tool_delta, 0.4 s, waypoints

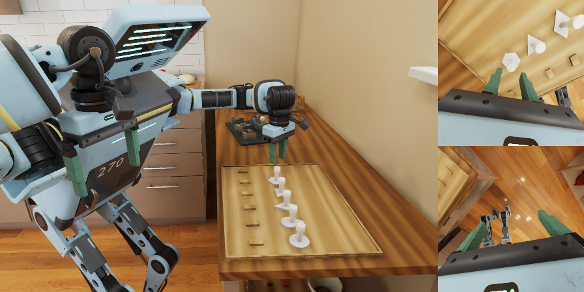R -199 253 470, 0 100 0, -50 0 -87, 110. L 186 447 914, 0 100 1, -75 1 -66, 38. Base. Camera 549, -1 40 92, 100 2 0

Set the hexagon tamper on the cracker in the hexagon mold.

R500500500 L503500544500500500495 B500500500
